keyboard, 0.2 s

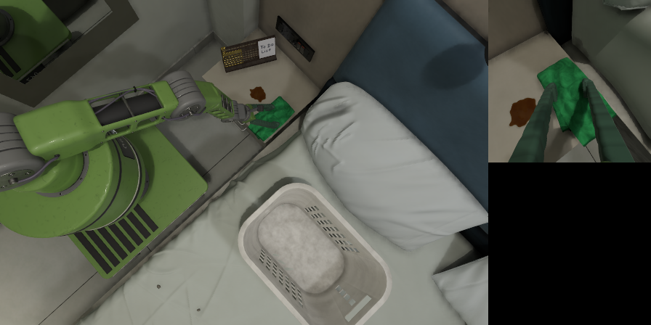R 118 1409 389, 60 79 15, 25 0 -97, 65. Camera 1798, -1 99 12, 100 1 0

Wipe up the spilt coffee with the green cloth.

> f1 w1 x10
